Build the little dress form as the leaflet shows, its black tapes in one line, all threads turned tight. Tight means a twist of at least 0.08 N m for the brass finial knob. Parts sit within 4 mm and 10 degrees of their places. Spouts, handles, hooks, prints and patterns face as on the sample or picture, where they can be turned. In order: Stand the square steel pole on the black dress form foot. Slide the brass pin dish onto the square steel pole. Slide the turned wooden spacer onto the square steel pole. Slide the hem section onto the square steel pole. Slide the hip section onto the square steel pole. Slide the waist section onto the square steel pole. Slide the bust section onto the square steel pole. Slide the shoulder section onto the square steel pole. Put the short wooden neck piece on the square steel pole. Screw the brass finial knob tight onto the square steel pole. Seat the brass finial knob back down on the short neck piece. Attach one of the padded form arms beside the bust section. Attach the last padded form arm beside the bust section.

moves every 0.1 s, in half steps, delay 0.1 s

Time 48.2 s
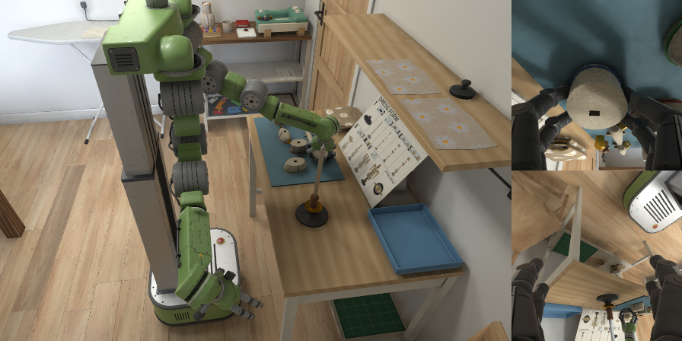C541 R488731381530586542426494566126t518426647i518574647m482574647r482426647e457667430 L575752565506589546401500513057t518536646i518462646m482462646r482538647e500672552

L497444501
L497438501
L497442501
L497464501
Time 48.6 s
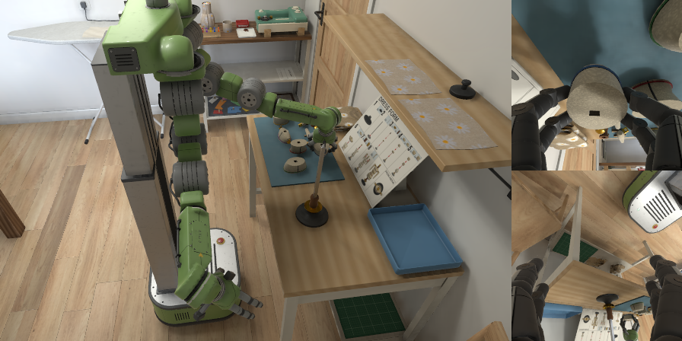C541 R488731381530586542426494566126t518426647i518574647m482574647r482426647e457667430 L575741565506589546401500513057t518536646i518462646m482462646r482538647e497671553

L497486501
hold
hold
hold
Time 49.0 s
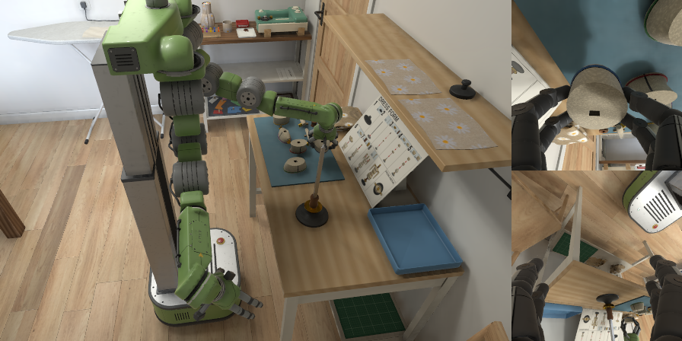C541 R488731381530586542426494566126t518426647i518574647m482574647r482426647e457667430 L575738565506589546401500513057t518536646i518462646m482462646r482538647e497670553

L497484489499512502500
L498468474498524506500
L496450459495540509500
L494436446494552511500
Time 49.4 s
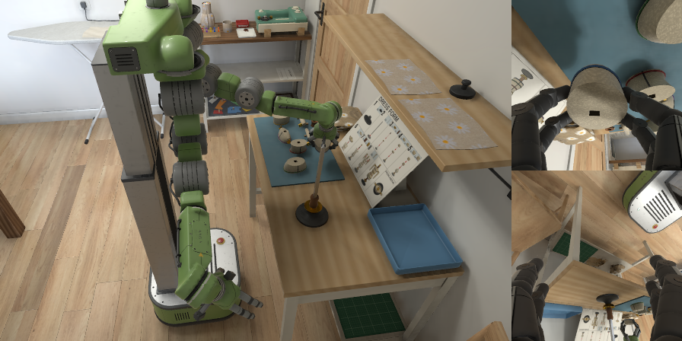C541 R488731381530586542426494566126t518426647i518574647m482574647r482426647e457667430 L575734561509589545403497525057t518536646i518462646m482462646r482538647e495670552

Re501498498 L491424434494564511500e470502488
L491414428493572510500e471498487
L489412427493576510500e478492491
L489410427493576510500e484484491
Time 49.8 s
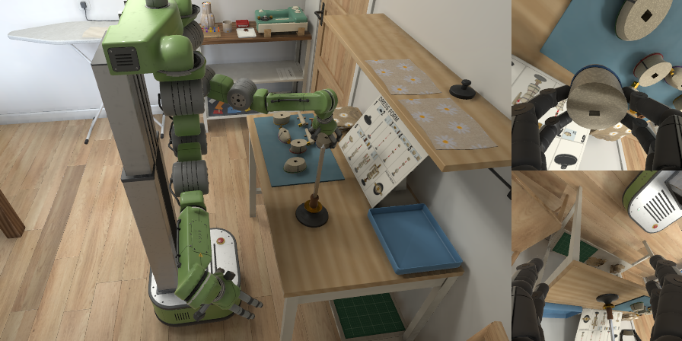C541 R488731381530586542425494566126t518426647i518574647m482574647r482426647e457666430 L574718546521592533426493567057t518536646i518462646m482462646r482538647e488670550

L487412427491576508500
L487412429492576506500
L484416430492578504500
L484416430491578503500
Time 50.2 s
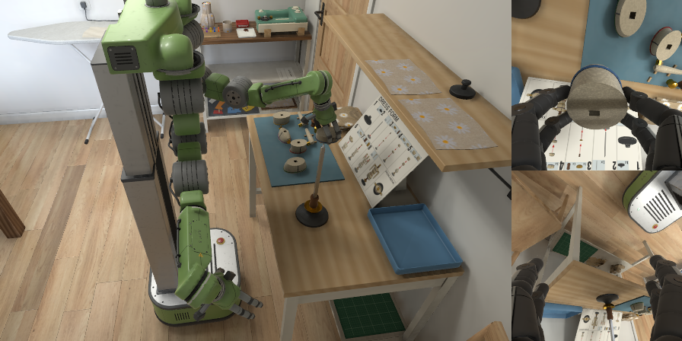C541 R488731381530586542425494566126t518426647i518574647m482574647r482426647e457666430 L572700530530594514473495596057t518536646i518462646m482462646r482538647e485666548

L484416432489576501500
L485416434490576499500
L483420434488576498500
L479424433489576496500
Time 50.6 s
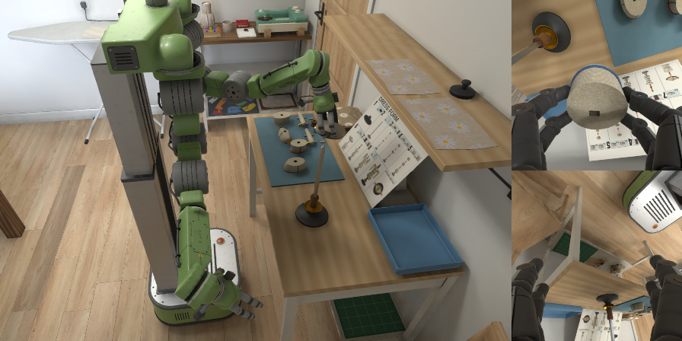C541 R488731381530586542425494566126t518426647i518574647m482574647r482426647e457666430 L569683515531595490529501596057t518536646i518462646m482462646r482538647e485660547

L477430432489576494500
L476436430490578493500
L473446426490576491500
L470456423490574491500
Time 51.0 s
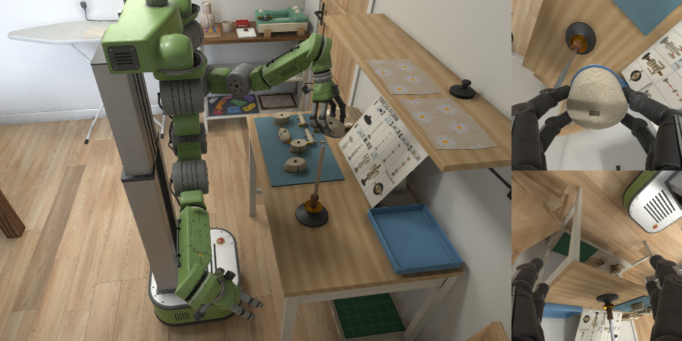C541 R488731381530586542426494566126t518426647i518574647m482574647r482426647e457666430 L564669499523592468575504566057t518536646i518462646m482462646r482538647e489653545

L469468425492572491500
L472482430494566492500e521486473
L476504449495548494500
L484520470497528497500
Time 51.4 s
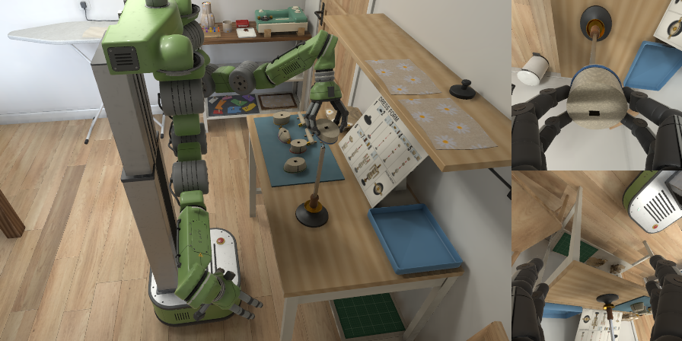C541 R488731381530586542426494566126t518426647i518574647m482574647r482426647e457666430 L558664483509589456598501521057t518536646i518462646m482462646r482538647e492648541

L492516487498512499500
L494506498498504499500
hold
hold
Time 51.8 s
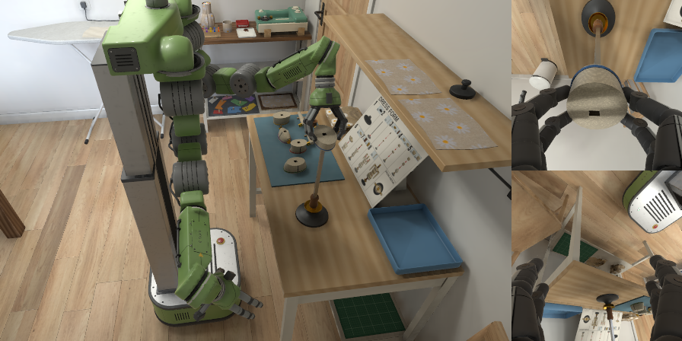C541 R488731381530586542426494566126t518426647i518574647m482574647r482426647e457666431 L556666480505589454599500512057t518536646i518462646m482462646r482538647e493649539

L499506502500498500500
L501516503502498501500
L501524503
L499526502
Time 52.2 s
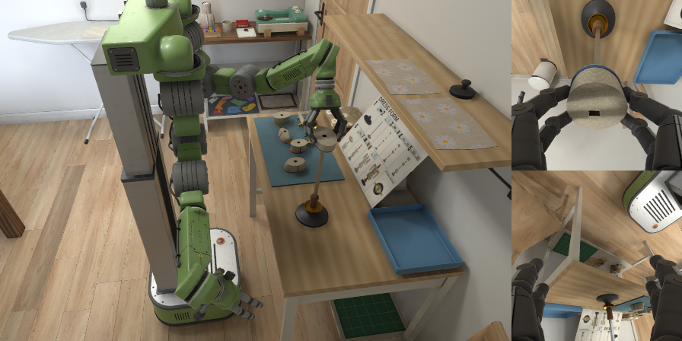C541 R488731381530586542426494566126t518426647i518574647m482574647r482426647e457666430 L557669480506589455599501513057t518536646i518462646m482462646r482538647e493651539

L497530503
L497534503
L497548503
L497560501
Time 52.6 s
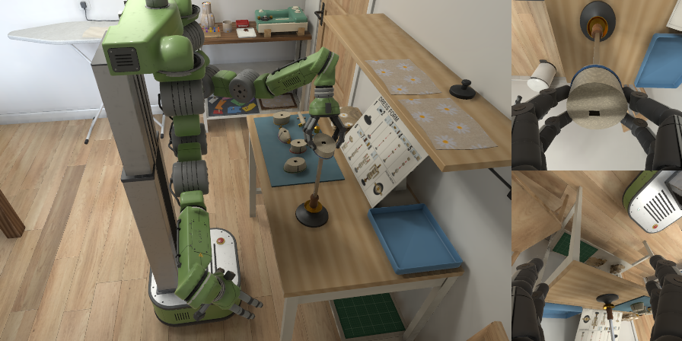C541 R488731381530586542426494566126t518426647i518574647m482574647r482426647e457666430 L557676480506589455599501513057t518536646i518462646m482462646r482538647e492655539

L497574501
L497578501
L497582501
L497580501
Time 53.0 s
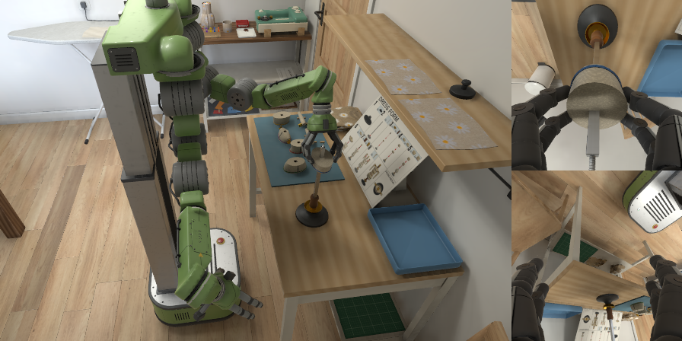C541 R488731381530586542426494566126t518426647i518574647m482574647r482426647e457666430 L557692480505589455599501513057t518536646i518462646m482462646r482538647e490664540

L497580501
L497582501
L497580501
L497578501
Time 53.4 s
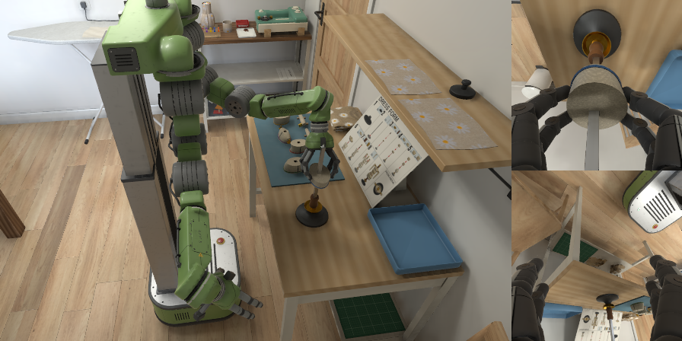C541 R488731381530586542426494566126t518426647i518574647m482574647r482426647e457666430 L557709480505589455599501513057t518536646i518462646m482462646r482538647e487673542

L497576501
L497570501
L497554503
L497536503
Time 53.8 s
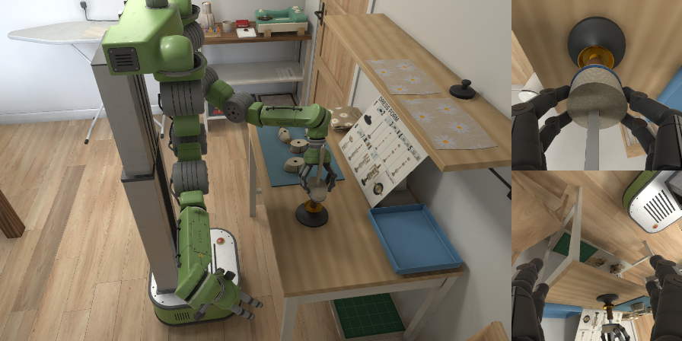C541 R488731381530586542426494566126t518426647i518574647m482574647r482426647e457666430 L557725480505589455599501513057t518536646i518462646m482462646r482538647e485679543

L497518503500498500500
hold
hold
L497500501t500495499i500508499m500509499r500491499
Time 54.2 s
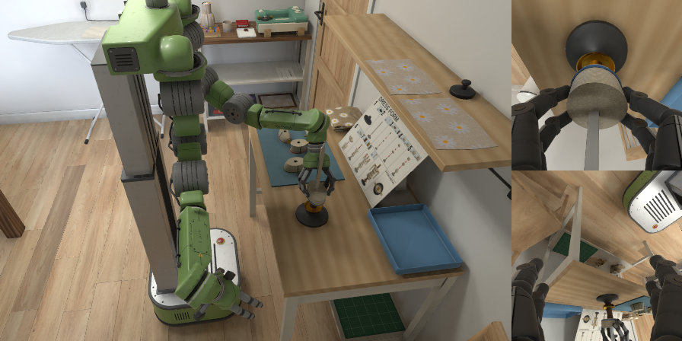C541 R488731381530586542426494566126t518426647i518574647m482574647r482426647e457666430 L557729480506589455599501514057t518536646i518462646m482462646r482538646e485680543

Lt500499500i500501500m500502500r500498500
Lt500501500i500499500m500499500r500501500
Lt500501500i500498500m500498500r500501500
Lt500502500i500498500m500498500r500502500
Lt500503500i500497500m500498500r500502500
Lt500508500i500493500m500493500r500507500
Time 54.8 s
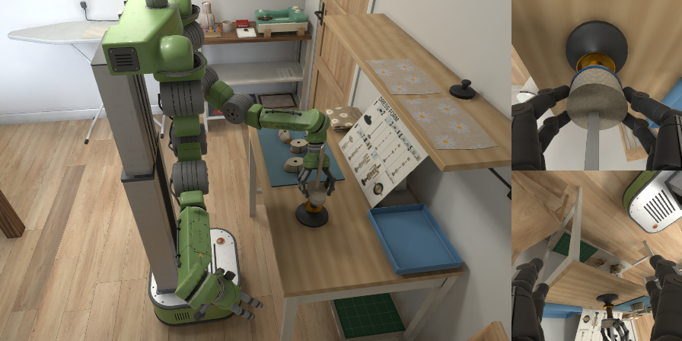C541 R488731381530586542426494566126t518426647i518574647m482574647r482426647e457666430 L557729480506589455599501514062t518538646i518460646m482460647r482540647e485680543

Lt500510500i500491500m500491500r500509500
Li500493500m500493500
Lr500504500
hold
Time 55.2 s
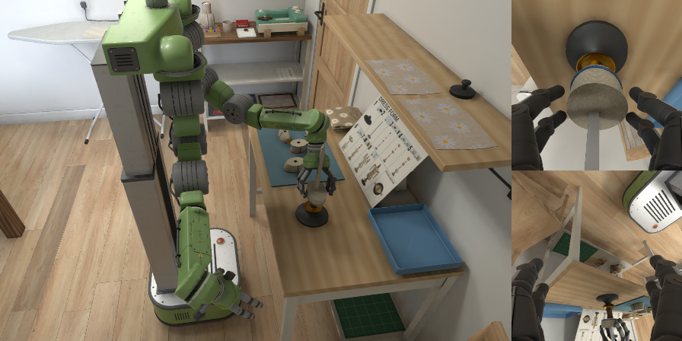C541 R488731381530586542426494566126t518426647i518574647m482574647r482426647e457666430 L557729480506589455599501514080t518548646i518452646m482452647r482549647e485680543

Lt500501500
L497492510
L494480525
L492466546t500499500i500501500m500501500r500499500
L491452562
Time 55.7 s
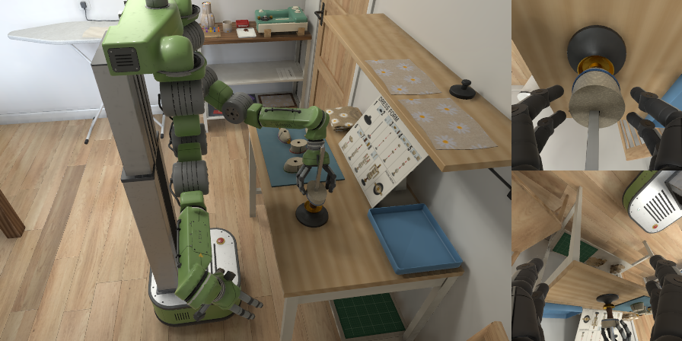C541 R488731381530586542425494566126t518426647i518574647m482574647r482426647e457666430 L557726483506589455599501514081t518549646i518451646m482451647r482549647e484681544

L487456574500492500500
L482474578501470503500
L476498576503450503500
L472516575505434504500
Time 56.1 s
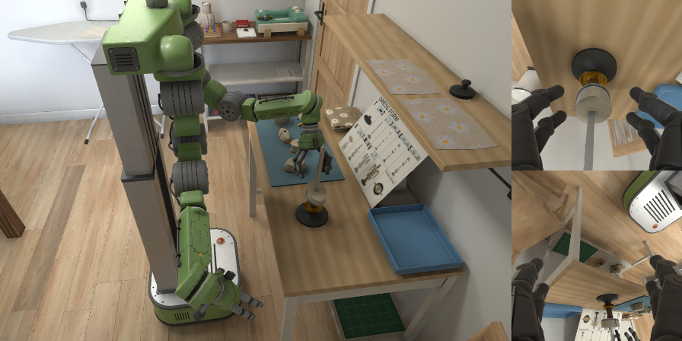C541 R488731381530586542425494566126t518426647i518574647m482574647r482426647e457666430 L554720498512589456596501528080t518548646i518452646m482452647r482548647e479683551

L468526574505424504500
L468528574504422501500
L469528572504422501500
L468530574503422499500
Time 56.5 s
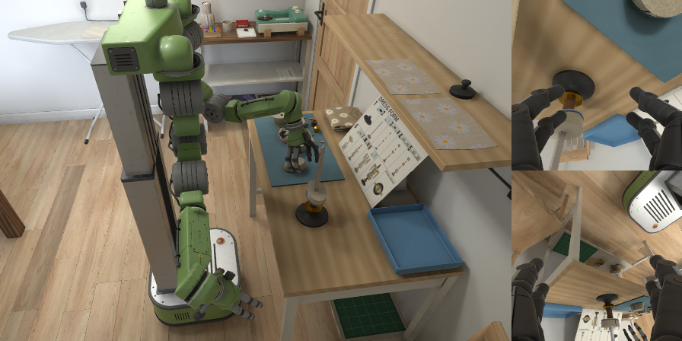C541 R488731381530586542425494566126t518426647i518574647m482574647r482426647e457666430 L549725514530591471568501574079t518548646i518452646m482452647r482548647e462689557

L468530574503422499500
L466530575501422496500
L466530573501424496500
L467532571500426494500
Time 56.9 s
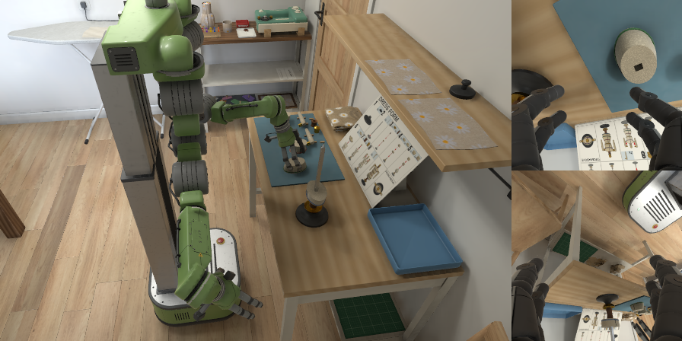C541 R488731381530586542425494566126t518426647i518574647m482574647r482426647e457666430 L543731530543590493517500599079t518548646i518452646m482452647r482548647e448693562

L469528564500434494500
L476524549502450494500
L485516533501468496500
L493508517501484498500
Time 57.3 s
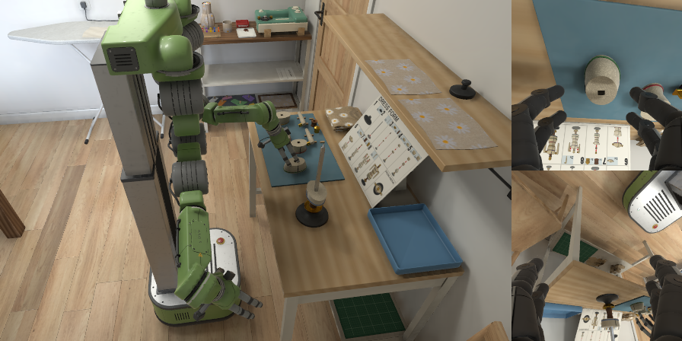C541 R488731381530586542425494566126t518426647i518574647m482574647r482426647e457666430 L537737543545588512475500597079t518548646i518452646m482452647r482548647e440694565

hold
hold
hold
hold
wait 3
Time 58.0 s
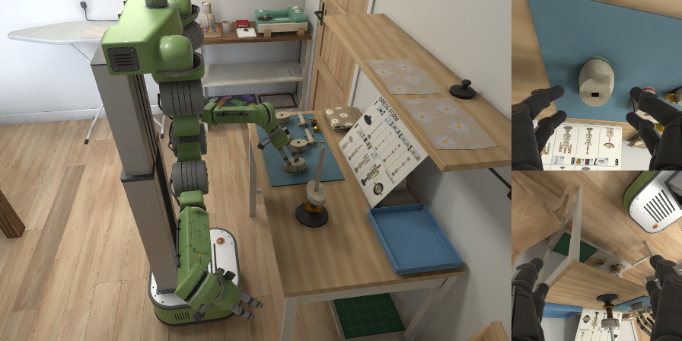C541 R488731381530586542426494566126t518426647i518574647m482574647r482426647e457666430 L537737544545588514471500596079t518548646i518452646m482452647r482548647e439695566

L510520503
L521542507
L529556509
L528558511
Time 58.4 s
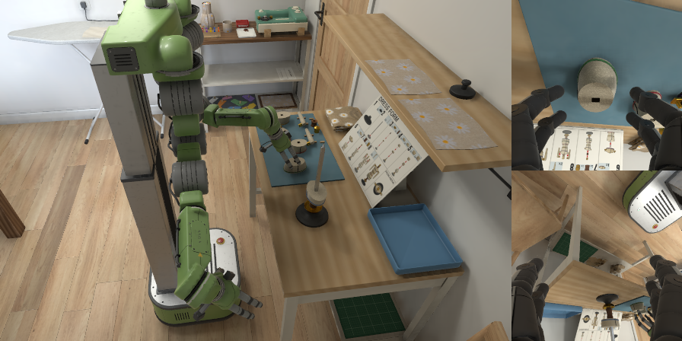C541 R488731381530586542426494566126t518426647i518574647m482574647r482426647e457666430 L540743544545588514471500596079t518548646i518452646m482452647r482548647e441695565

L524550510
L517536507
L507518504
hold
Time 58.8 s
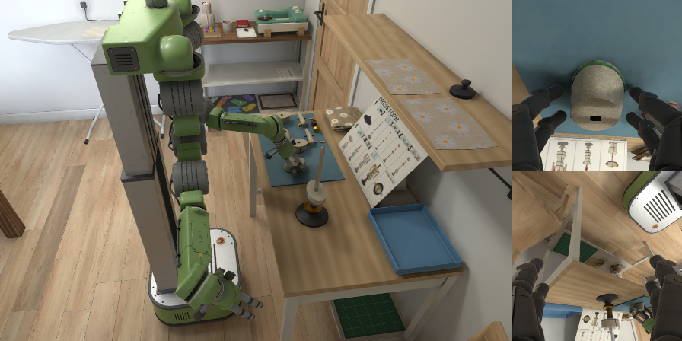C541 R488731381530586542426494566126t518426647i518574647m482574647r482426647e457666430 L545753546545588514471500596079t518548646i518452646m482452647r482548647e444697564

hold
Lt500498500i500503500m500503500r500497500
Lt500492500i500509500m500508500r500492500
Lt500489500i500512500m500512500r500488500
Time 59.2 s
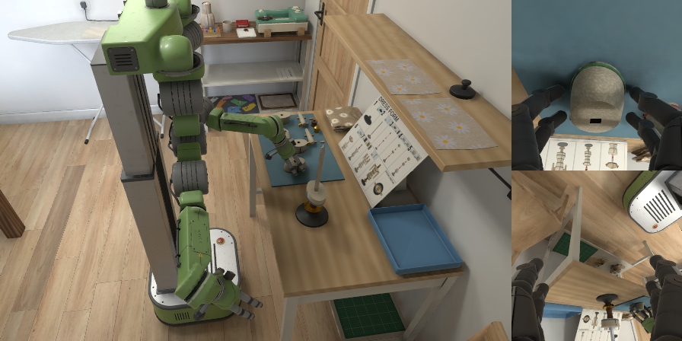C541 R488731381530586542426494566126t518426647i518574647m482574647r482426647e457666430 L545753546545588514471500596077t518547646i518453646m482453647r482547647e444697564

Lt500490500i500512500m500512500r500488500
Lt500489500i500512500m500512500r500488500
Lt500501500i500499500m500512500r500488500
Lt500497499i500505499m500503499r500497499
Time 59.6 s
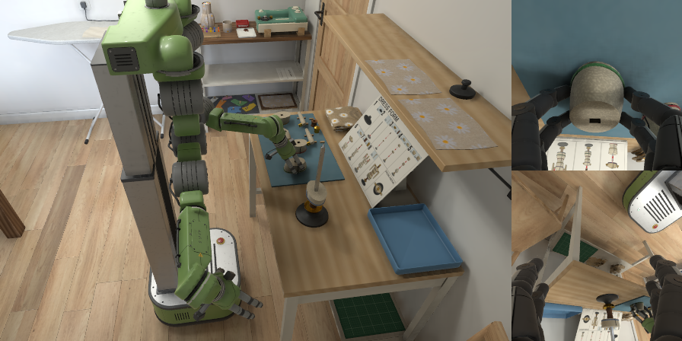C541 R488731381530586542426494566126t518426647i518574647m482574647r482426647e457666430 L545753546545588514471500596060t518538647i518462647m482464647r482535647e444697564

Lt500493499i500511498m500509498r500493498
L497498501t500489498i500516497m500513497r500488497
L499488502i500515498
L499476502
L497458501
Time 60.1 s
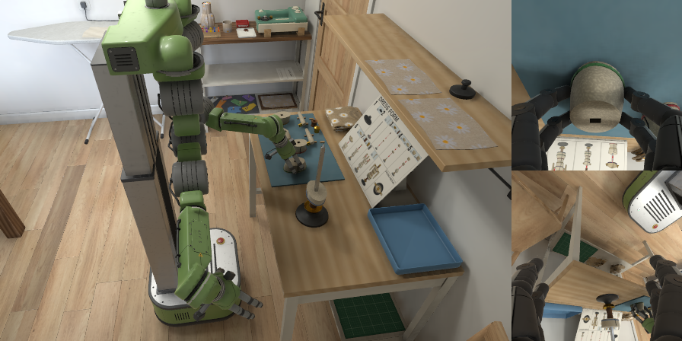C541 R488731381530586542426494566126t518426647i518574647m482574647r482426647e457666430 L545752546545588514471500596059t519538646i518463646m482465646r482535646e444697564

L497446501
L499440502
L499444502
L499464502
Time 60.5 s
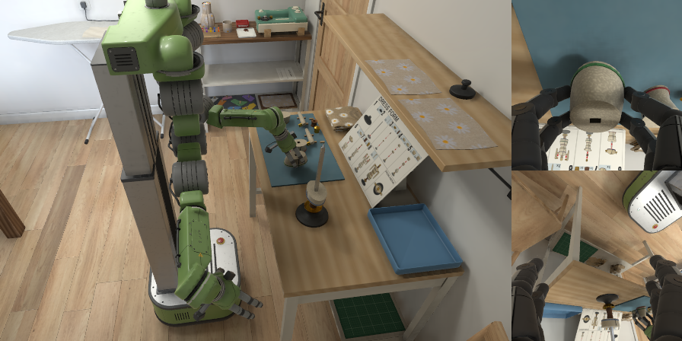C541 R488731381530586542425494566126t518426647i518574647m482574647r482426647e457666430 L545742546545588514471500596059t519538646i518463646m482465646r482535646e445695564

L499486502
hold
hold
L504480489499510502500
